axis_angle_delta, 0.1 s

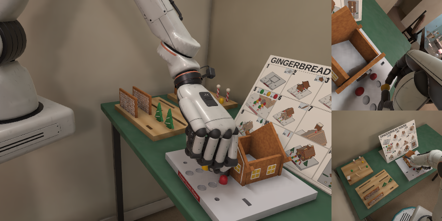R 285 -452 839, -14 4 -99, -27 -96 0, 4, tips 24 46 154, 25 83 157, 9 62 99, -14 58 88, -30 57 80. Base. Camera -172 -673 1181, 74 55 -37, 61 -80 3

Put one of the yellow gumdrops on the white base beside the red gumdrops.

position: -0.3 -2.0 -1.6; rotation: -0.35 -0.29 -0.89 3.4; gripper: 0.1; thumb: 0.0 0.2 -0.1; index: 0.0 -0.2 -0.1; middle: 0.0 0.0 0.0; ring: 0.0 0.0 0.0; little: 0.0 0.0 0.0
base: 0.0 0.0 0.0
